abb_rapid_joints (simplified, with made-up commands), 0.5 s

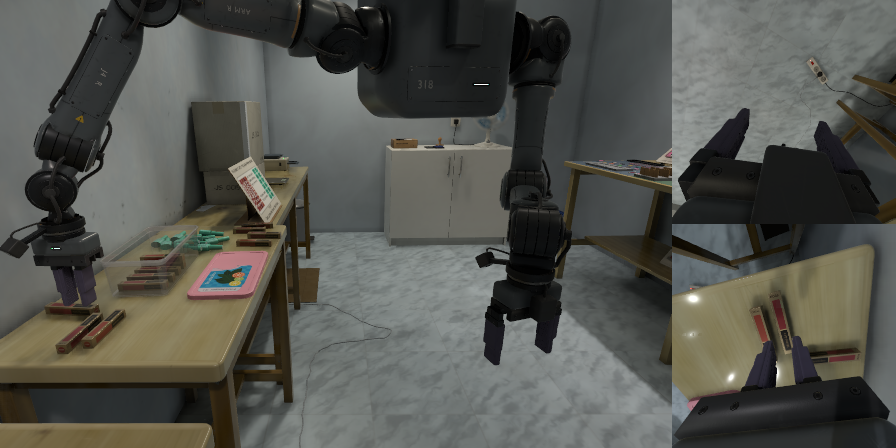R joints -39 107 -61 77 12 26 -57, 82 -771 76, 0 0 -100, -33 -94 0, 25. L joints 8 -6 -38 87 -1 -96 40, 391 -37 14, 0 0 -100, 0 -100 0, 94. Torso joints 439. Base. Camera 836 -485 408, -92 27 -29, 28 96 -1
T_ROB_R: MoveAbsJ [-38.7,107.0,-61.3,76.7,12.1,26.3,-57.1], v10, fine, tool0;
T_ROB_R: g_MoveTo 25.1;
T_ROB_L: MoveAbsJ [7.6,-6.2,-38.4,86.6,-1.1,-96.4,39.9], v10, fine, tool0;
T_ROB_L: g_MoveTo 94.0;
Set_torso [439.0];
Set_base [0.0,0.0,0.0];

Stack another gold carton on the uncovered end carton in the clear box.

T_ROB_R: MoveAbsJ [-40.9,105.4,-56.3,74.4,8.8,26.8,-61.6], v40, fine, tool0;
T_ROB_L: MoveAbsJ [7.6,-6.2,-38.3,86.6,-1.2,-96.4,39.9], v10, fine, tool0;
Set_base [-0.1,-0.1,0.0];
